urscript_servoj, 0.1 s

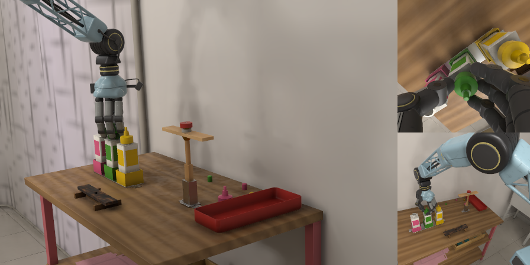R joints -57 57 -31 75 31 56 141, 693 513 158, 0 0 -100, -52 -86 0, 34, tips 0 -26 175, 30 18 177, 0 31 179, -30 18 177. Torso joints 582. Camera 165 -1229 516, 42 88 -21, 90 -44 -5
servoj([-0.9911, 1.0004, -0.5440, 1.3077, 0.5448, 0.9817, 2.4649])
rq_move(198)
set_thumb([0.000, -0.026, 0.175])
set_index([0.030, 0.018, 0.177])
set_middle([0.000, 0.031, 0.179])
set_ring([-0.030, 0.018, 0.177])
set_torso([0.582])

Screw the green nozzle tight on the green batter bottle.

servoj([-0.9948, 1.0009, -0.5495, 1.3105, 0.5504, 0.9820, 2.4876])
rq_move(223)
set_thumb([0.000, -0.017, 0.172])
set_middle([0.000, 0.015, 0.175])
